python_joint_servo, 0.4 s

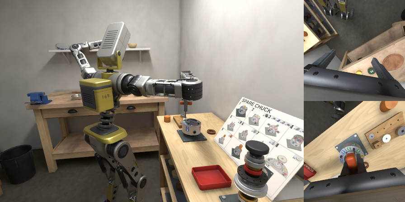R joints 34 92 -28 127 93 -94 99, 312 -372 172, 2 -2 -100, 90 45 0, 15. L joints -3 131 30 102 136 -100 29, 331 316 411, 0 0 -100, 0 100 0, 110. Torso joints 437. Base. Camera -552 -799 509, 74 60 -28, 62 -78 -3
right.servo_j([0.598, 1.603, -0.497, 2.213, 1.624, -1.636, 1.736])
right.gripper.move(0.015)
left.servo_j([-0.055, 2.293, 0.515, 1.780, 2.381, -1.749, 0.504])
left.gripper.move(0.110)
torso.move(0.437)
base.move(0.000, 0.000, 0.000)

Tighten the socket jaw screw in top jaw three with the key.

right.servo_j([0.598, 1.623, -0.490, 2.210, 1.654, -1.608, 0.777])
right.gripper.move(0.000)
